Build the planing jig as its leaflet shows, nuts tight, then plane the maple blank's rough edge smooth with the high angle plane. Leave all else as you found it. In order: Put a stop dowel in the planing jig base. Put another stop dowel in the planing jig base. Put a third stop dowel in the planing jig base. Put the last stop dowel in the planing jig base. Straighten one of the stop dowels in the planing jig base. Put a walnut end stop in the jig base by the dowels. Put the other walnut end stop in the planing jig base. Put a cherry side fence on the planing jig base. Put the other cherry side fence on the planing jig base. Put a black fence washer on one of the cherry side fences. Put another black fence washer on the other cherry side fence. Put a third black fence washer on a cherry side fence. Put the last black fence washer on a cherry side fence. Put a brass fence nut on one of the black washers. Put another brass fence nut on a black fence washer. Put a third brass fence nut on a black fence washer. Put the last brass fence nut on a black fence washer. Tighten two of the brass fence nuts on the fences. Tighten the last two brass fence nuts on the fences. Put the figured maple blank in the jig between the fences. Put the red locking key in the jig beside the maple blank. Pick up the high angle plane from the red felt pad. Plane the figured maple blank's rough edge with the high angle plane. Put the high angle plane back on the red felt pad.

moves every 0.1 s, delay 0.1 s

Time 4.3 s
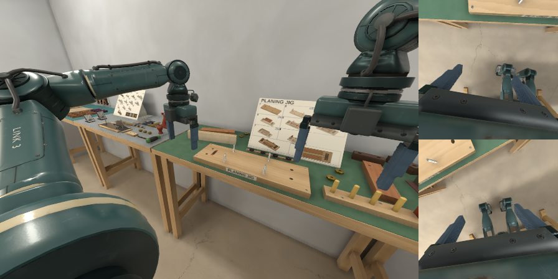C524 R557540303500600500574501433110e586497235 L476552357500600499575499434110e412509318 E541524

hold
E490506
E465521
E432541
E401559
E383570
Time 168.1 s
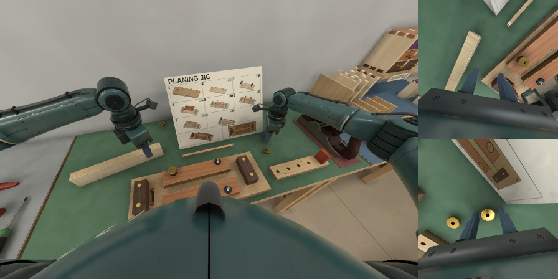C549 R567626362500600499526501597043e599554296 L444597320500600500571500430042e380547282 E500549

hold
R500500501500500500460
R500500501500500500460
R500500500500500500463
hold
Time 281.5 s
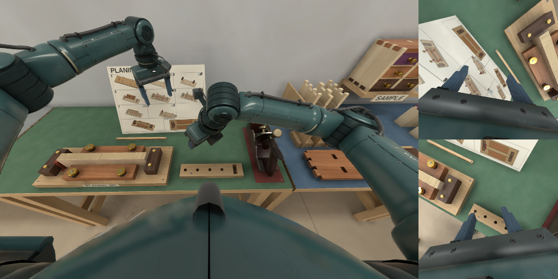C549 R489588326473591533576500565056e577555307 L449578371500600500424500435086e411528306 E500549

B500500494
B500501483
B501501470
B501501458
B501501448
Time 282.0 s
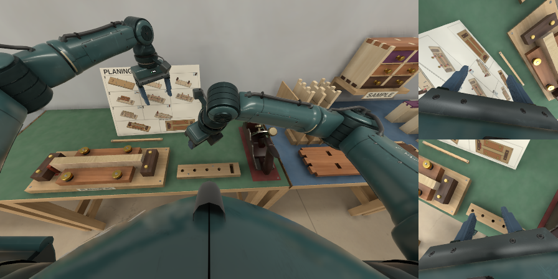C549 R489588326473591533576500564056e579555305 L449578371500600500424501435086e413528308 E500549

B502501439
L500500500 B502502432
B502502427
B502502425
B502501423
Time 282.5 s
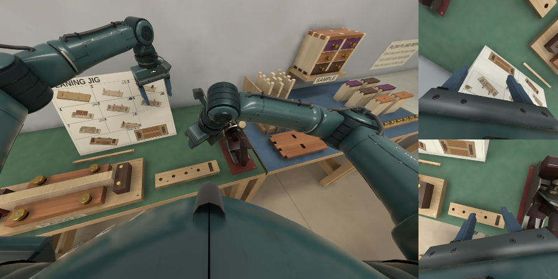C549 R489588326473591533576500564056e580555304 L449579371500600500424500435086e413528309 E500549

B502501423
B502502427
B501502433
B501501439
B501501448
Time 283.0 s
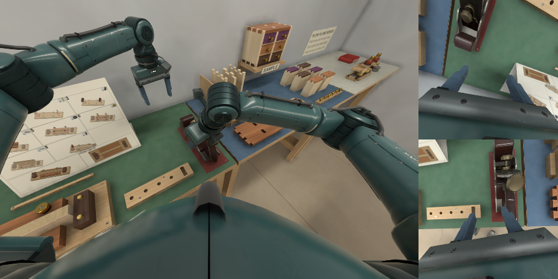C549 R489588326473591532576500565056e579555305 L449579371500600500424500435086e413528308 E500549

B501501458
B501501469
B501501481
hold
hold
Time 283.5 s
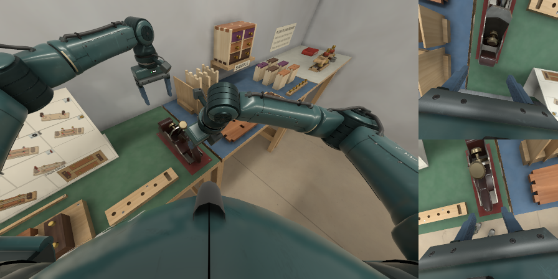C549 R489588326473591532576500565056e577555307 L449578371500600500424500435086e411528306 E500549

hold
hold
hold
R493512507500499500500 L499515501
R485524513499499500500 L497532503500499499500
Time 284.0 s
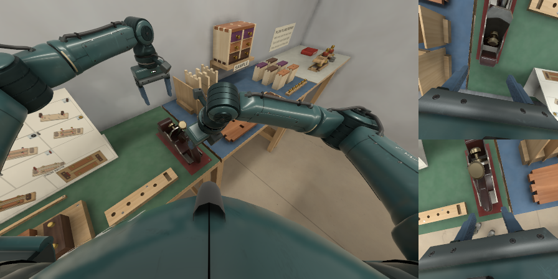C549 R489589326473591533576500565056e576556307 L449579371500600500424501435086e411529307 E500549

R484533515 L496544504
R487535515 L496547504500499499500
R490533512 L498547502
R492529510 L500543501e503518500
R493520507 L500537501e504514500
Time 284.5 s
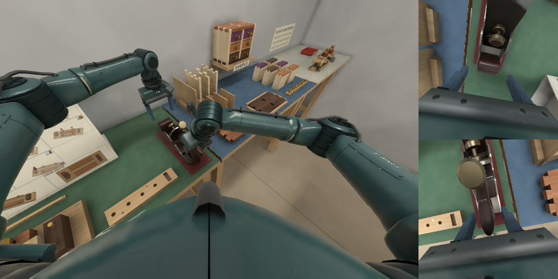C549 R482607334473591531576500565056e570564305 L448603373502600500425501434086e411541307 E500549

R496512504 L500531501
R499505502 L501523500
L501514500
R500500500 L500506500
hold
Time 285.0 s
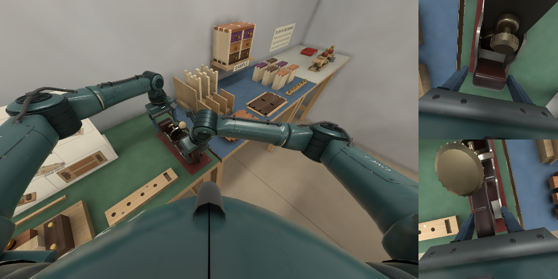C549 R480612335473591532576500565056e569566305 L448616373502600500425501434086e413547307 E500549

hold
R500500500500499500460 L500499500500500500460
R500500500500499500460 L500499500500500500460
R500500500500500500460 L500500500500500500460
R500500500500500500460 L500500500500500500460
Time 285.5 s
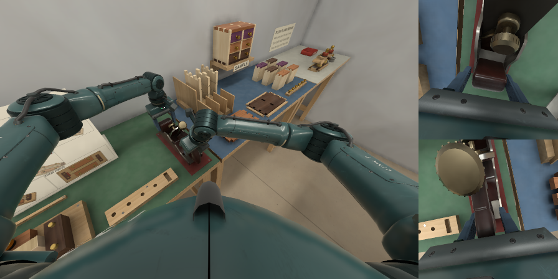C549 R480612335473591531575500566038e570566305 L447616373501600500425501434065e413547307 E500549

R500500500500500500462 L501500501500500500460
L501500501500500500490
L501500501500500500490
L501500501500500500490
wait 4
R501492501 L502492501
R501483500 L502483500
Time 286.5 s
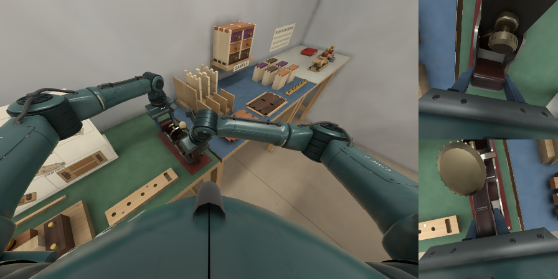C549 R481611335473591531575500566026e570566305 L448616372501600500425501433064e413546307 E500549

R502471499 L503470499
R504462497501499500500 L504460496501499500500
R507455495501498500500 L505453494501498500500
R510457495501498500500e510479505 L507455493501497500500e493479499
R517462492501495501500e519482501 L512461488501495500500e493480498
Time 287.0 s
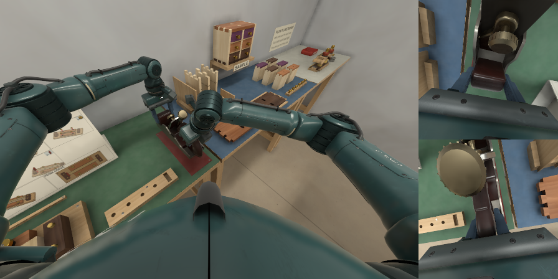C549 R484594334473591530574500567026e572557307 L450599370501600500427501432064e410538306 E500549

R526469489501493500500e529487496 L518468481501493500500e493485497
R536478485501490500500e540492489 L525477474501490499500e494490496
R544487482501487500500e547495482 L531486468501487499500e494493497
R547493482500486500500e550497476 L534493465500486500500e498496499
R547495483500486500500e549496471 L535494466501486500500e503497501
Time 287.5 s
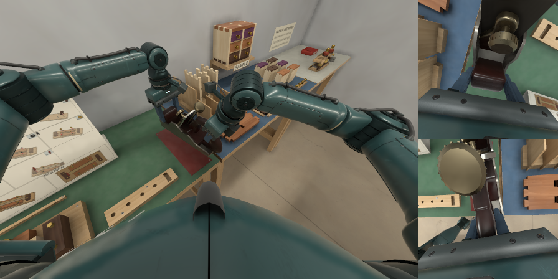C549 R504586327467591524559500581026e594554299 L463591356501600500441501419064e407534305 E500549

R547496486500486500500e547495467 L536495468501485499500e507498503
R549496490500486500500e544493464 L538495470501485499500e512497505
R550496494500485500500e540492462 L541495472501484499500e518497508
R550496498500485500500e534491463 L542495475501483499500e523498510
R550496502500485500500e528489466 L544495478501483499500e527498511
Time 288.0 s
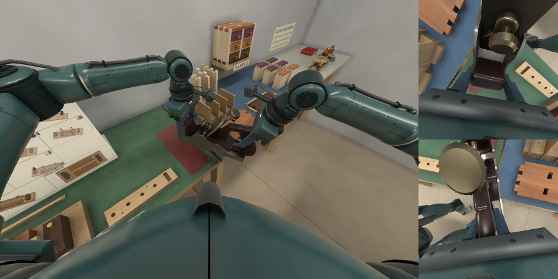C549 R531586323461591514534500594026e616551279 L483591340501600501465501406064e414533308 E500549

R548496505501485500500e521491470 L544495480500483499500e532498509
R549496507501485500500e516492474 L547495481500482499500e536497508
R547497507501486500500e511493481 L547495481501482499500e536498508
R542496507501487500500e508494486 L544495482501484498500e536498506
R535496506501488500500e505495491 L539494485500486498500e534498504
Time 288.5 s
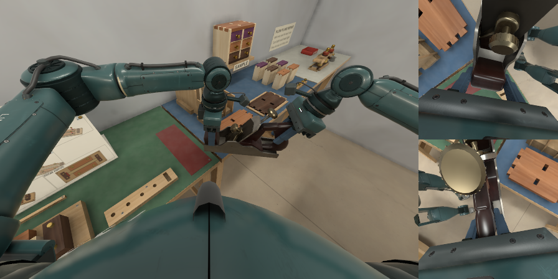C549 R557586327459591502506500600026e625547266 L506591330500600501493501400064e432533312 E500549

R519496503500493500500e502497496 L524494491500491498500e522498501
L510494497e506498500
R497496499 Le501499500
hold
L503494499
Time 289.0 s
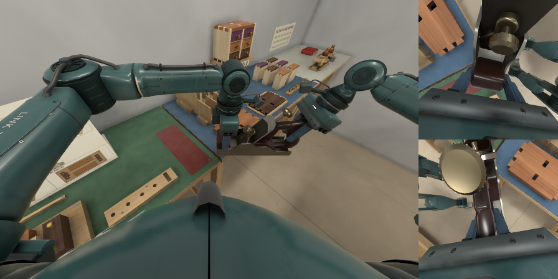C549 R563585328459591500499500600026e625546265 L512591327500600501500501400064e438533312 E500549

hold
B499502504
B497506510
B495511517
R496496498 B492516523
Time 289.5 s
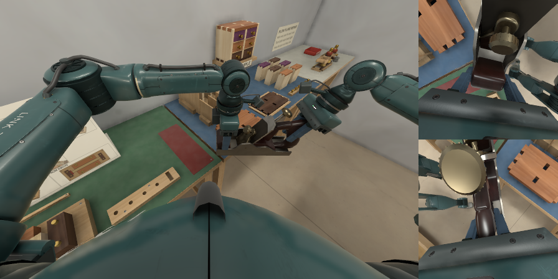C549 R563586328459591500499500600026e625546265 L512591327500600501500501400064e437533312 E500549

B490520529
B488523535
B487527541
B485529545
B484532549
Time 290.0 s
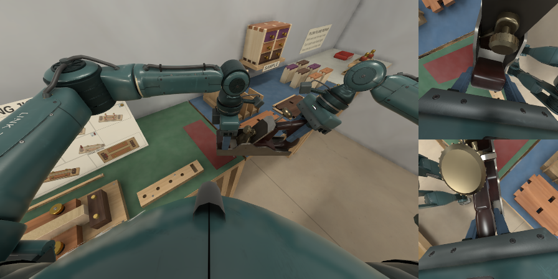C549 R563586328459591500499500600026e625546265 L512591327500600501500501400064e438533312 E500549

B482534552
B482536554
B481536555
B481536556
B481536556
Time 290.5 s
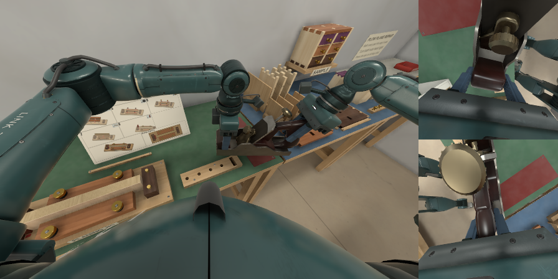C549 R563586328459591500499500600026e625546265 L512591327500600501500501400064e437533312 E500549

B481535555
B482535553
B483533550
B485530546
B486527542
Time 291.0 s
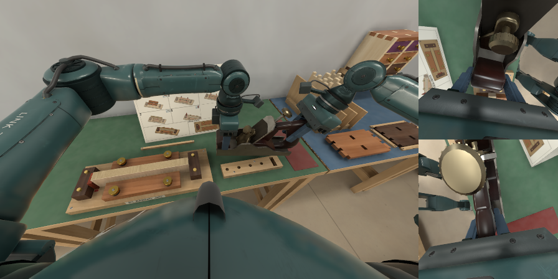C549 R563586328459591500499500600026e626546265 L512591327500600501500501400064e438533312 E500549

B488524537
B490520530
B492516525
B494512519
B496508512
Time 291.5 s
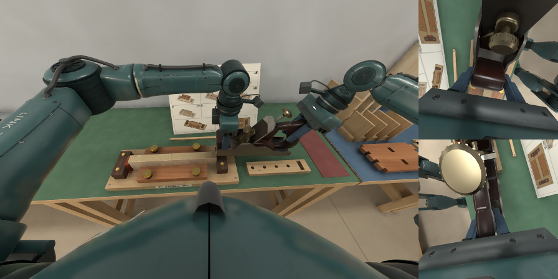C549 R563586328459591500499500600026e626546265 L512591327500600501500501400064e438533312 E500549

hold
hold
hold
hold
hold
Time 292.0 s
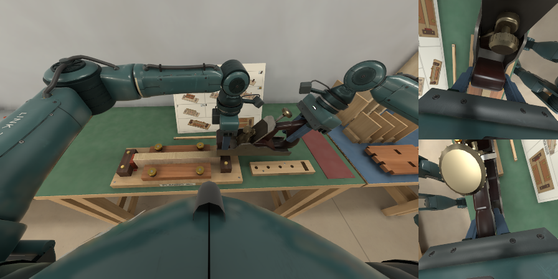C549 R563586328459591500499500600026e625546265 L512591327500600501500501400064e437533312 E500549

R490498498500498500500 L490498494500498500500
R482502497499497500500 L481501491499497500500
R478505497499497501500 L477503491499497500500
R482505498499497501500 L481503493499497501500
R490506498 L489507495
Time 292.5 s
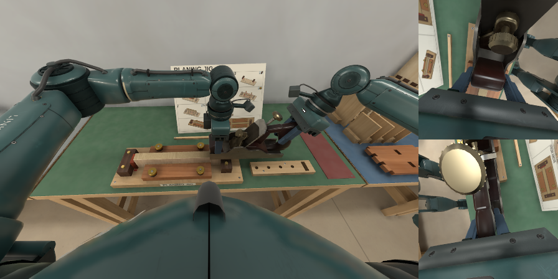C549 R555589327458591496495501600026e623549269 L504594324500600500504500400064e430535311 E500549

R495507498 L494509497500499500500
R485504499 L484506498
R471500498 L470502498
R461500498 L460502498500499500500e463500491
R458501498 L457502498e462499489
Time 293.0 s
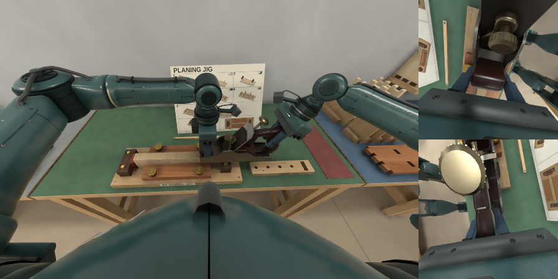C549 R545592327459591496495501600026e619552276 L494596324501600500505500400064e419536310 E500549

R453501497 L452501498e460498486
R447501496500499501500 L445501498e460498483
R447501496 L445501498e461498481
R449501496 L447501498e463499480
R450501496 L448501498e465498477
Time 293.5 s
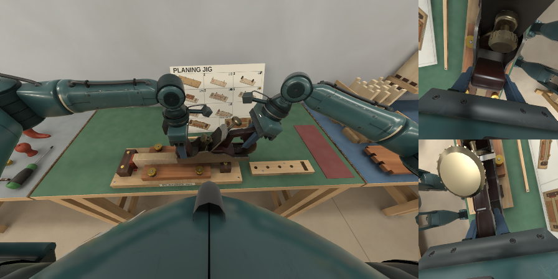C549 R523592327459591497495501600026e606555289 L472596323502600500505500400064e398536301 E500549

R450501496 L447501498e466498476
R449501496 L447502498e467499474
R449501496 L446502498e469498471
R450501496 L447502498e471498471
R450501497 L447501497e474498470
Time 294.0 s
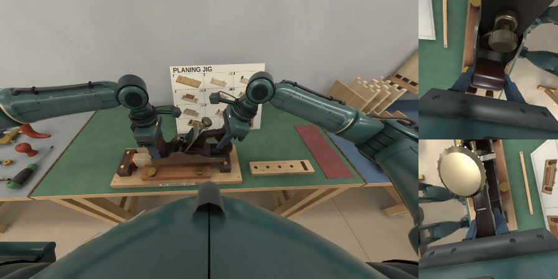C549 R501592326459591497495501600026e591557300 L451596322502600500505500400064e382536288 E500549

R450501496 L447501497e475499469
R449501496 L446500497499500503500e477499468
R450501497 L447499498e479499469
R450502497 L447499498e481500468
R450503497 L447498497e483499468
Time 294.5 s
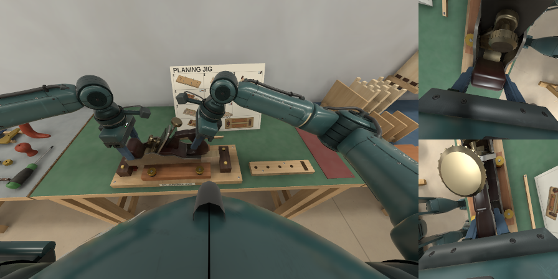C549 R480591326459591496494502600026e572556307 L429596322502600500505500400064e371536272 E500549

R450504496 L447498497e485499469
R452504497 L450497498e488499472
R456505497 L454497498e491499476
R469506497 L468497498500501502500e495499485
L481497499e498498493
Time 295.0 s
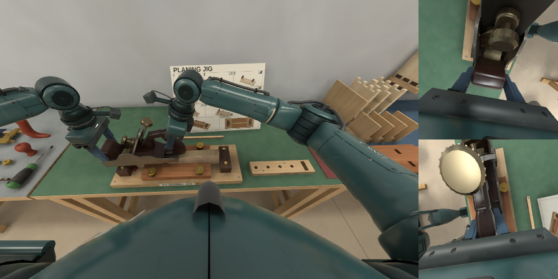C549 R460592324458591496494501600026e555556310 L409596321499600500505500400064e367535259 E500549

hold
hold
R507487500 L506487500
R513475500 L513477500
R531474501 L530476502
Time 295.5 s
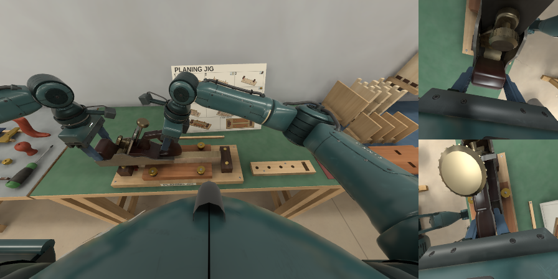C549 R462588324459591496494502600026e557554310 L411593321500600499505499400064e368534260 E500549

R547486500 L547487501
R556495501e550502492 L555494502
R557496502e551500488 L556495503
R556495500e549499485 L556495502
R557495499e548500481 L556495501501500500500
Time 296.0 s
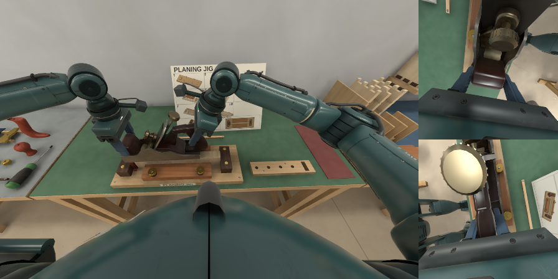C549 R490586325458591496494501600026e582555305 L439591322500600499505499400064e377533279 E500549

R556496500e545498479 L555495502
R556496501e544495476 L556494503
R556496501e542494473 L556494503
R555496500e538495471 L555494502502500500500
R555496500e535494470 L556495502
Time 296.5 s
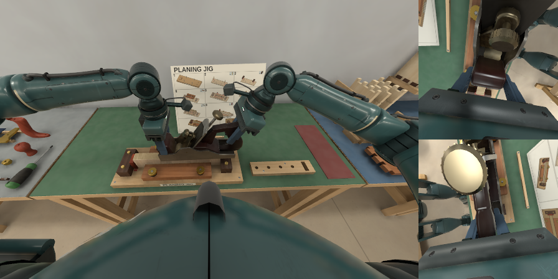C549 R520586326458591496494501600026e606554290 L469591322499600499505499400064e398532299 E500549

R555496500e532493469 L555495502
R555496501e529492468 L556494502
R554496501e526490468 L555494502
R554496501e522489470 L556494502
R553496501e519490471 L555494502
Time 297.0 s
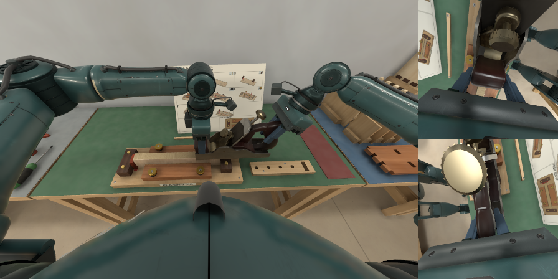C549 R550586327458591496493501600026e621550273 L498591324498600499504499400064e425532311 E500549

R548496501e515490475 L550494501
R540496500 L543494500501499498500
R522496500 L524494500
R506496499 L508494500
hold
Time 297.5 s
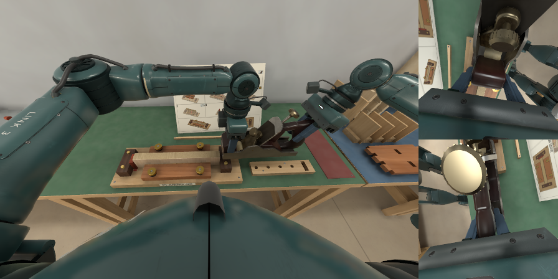C549 R567586328458591496494501600026e626546264 L516591324499600499504500400064e442532312 E500549

hold
R485500499 L487496499
R473503498500501501500 L474499499e476499500
R466505498 L467501499500500500500e470498498
R469504498e492509514 L471501499e474500498
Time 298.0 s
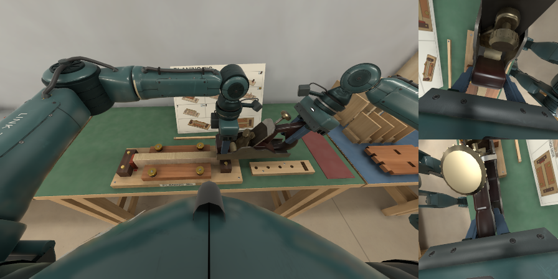C549 R559588327458590497495501600026e624549267 L507592324499600500503500400064e434532312 E500549

R481507498e494506509 L483506498e484505498
R489507499500500501500e497503504 L491509499e492505500
R482507497e494506509 L484507497e485504499
R468501498e489507517 L470502498e473500496
R458501498e485507522 L460502498e464500492
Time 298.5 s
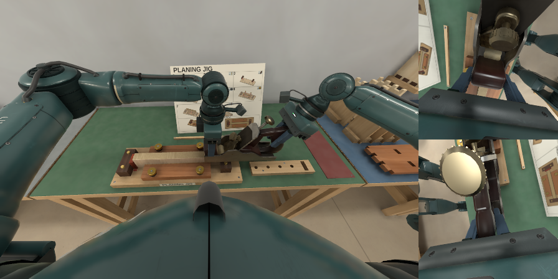C549 R548592327457590496495502600026e620552273 L496596324498600500503500400064e422534311 E500549

R456501498 L457503498e463501489
R453503496 L453502497e462499486
R446503495 L446502497e462499484
R445503495 L445502497e462497481
R447503496 L447502498500500503500e462497479
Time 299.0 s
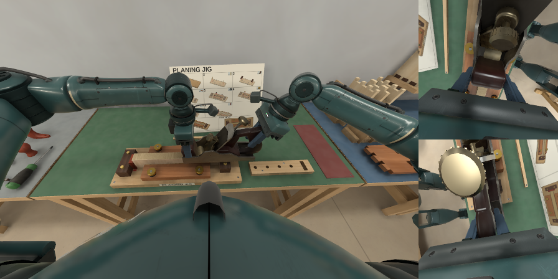C549 R528592327458591497496501600026e610555285 L476596323501600500504500400064e403535303 E500549

R449503496 L448503497e465501478
R448503497 L448503497e466501476
R447503496 L447503497500500503500e467500474
R447503496 L446503496e468497471
R448503496 L447503496e471498471
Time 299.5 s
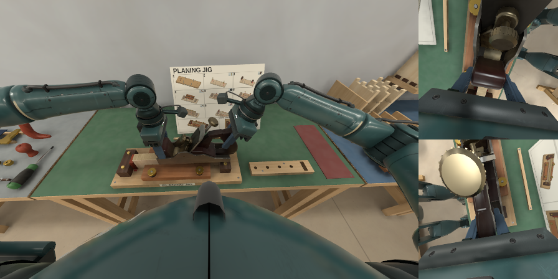C549 R506592327458591497496501600026e595557297 L455596323501600500505500400064e385534291 E500549

R448503496 L447503496e473502470
R448503497 L446502497e474500468
R448503496 L446502496e478500469
R449503496 L448501496e479499468
R449503497 L447500495e481501468
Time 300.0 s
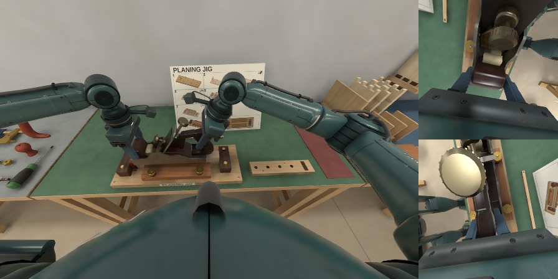C549 R484592326458591497495501600026e576558306 L433596322501600500505500400064e373534275 E500549

R448504497 L447500495e484500468
R449505497 L448499495499501502500e486500470
R451505497 L449499496e488502472
R455506497 L454499496e492500476
R469507497 L467499496
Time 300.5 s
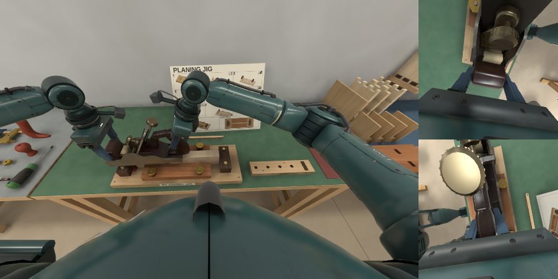C549 R463591325458591497495501600026e557556310 L412596321501600500506500400064e366535261 E500549

hold
R499503500 L498505498
L502500499
hold
hold
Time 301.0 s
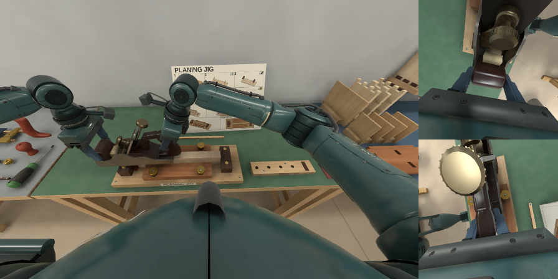C549 R459592325456590497495501600026e556557310 L408596321499600500506500400064e367535259 E500549

R507489501 L506488499
R514477501 L513478499
R531476502 L530478501
R548486500 L547487500501502501500
R556494501500500500500 L555494502e517495537
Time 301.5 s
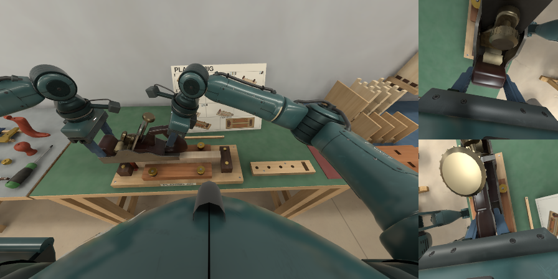C549 R471587325457590497495501600026e566555309 L420591321499600499505499400064e370534266 E500549

R557495502 L556495503e522492540
R557494501 L556495502e526493541
R556494500 L556494501e528496539
R556495500 L556494502e534496540
R556496501 L556495502501501500500e537497538
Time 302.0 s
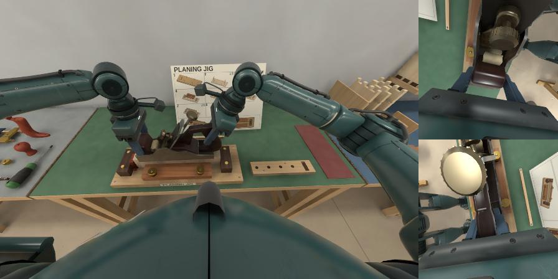C549 R501586326457590496495502600026e592557299 L450590322498600498505498400064e384532288 E500549

R556495501 L556495503e540495535
R555495500 L556495502e543496532
R555495500 L556494502e545498529
R555495501 L556493502e549497526
R555496500 L557494502502500499500e550497522
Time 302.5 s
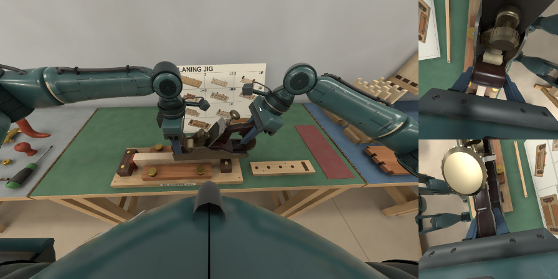C549 R531586327457590496495502600026e613554283 L480591323497600498504498400064e408531305 E500549

R555496500 L557494502e552497518
R554495500 L556494502e550497513
R553495500 L555494502e553499510
R548496500 L550493501e548500506
R540496500 L543494501e539498502
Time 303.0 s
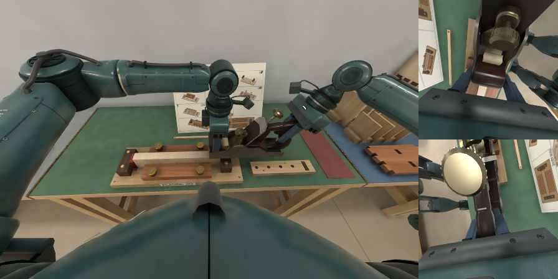C549 R561586327457590496495502600026e624549267 L509590324497600499504499400064e436531312 E500549

R522496500 L525494500e522497500
R505496499 Le506498500
hold
L500494499
hold
